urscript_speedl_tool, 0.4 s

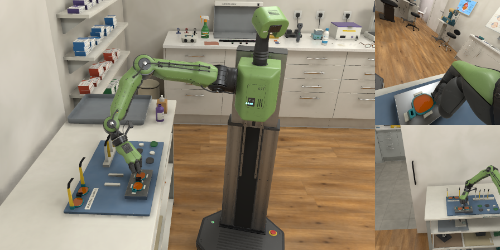R -197 839 1178, 16 99 5, 62 -6 -78, 0, tips 21 44 80, 17 47 124, 6 43 74, -10 40 66. Base. Camera 915, 0 46 89, 100 -1 0

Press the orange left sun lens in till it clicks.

speedl(in_tool([0.023, -0.034, 0.039, 0.01, -0.01, -0.21]), a=5)
rq_move(255)
set_thumb([0.000, 0.000, 0.000])
set_index([0.000, 0.000, 0.000])
set_middle([0.000, 0.000, 0.000])
set_ring([0.000, 0.000, 0.000])
set_base([0.000, 0.000, 0.000])
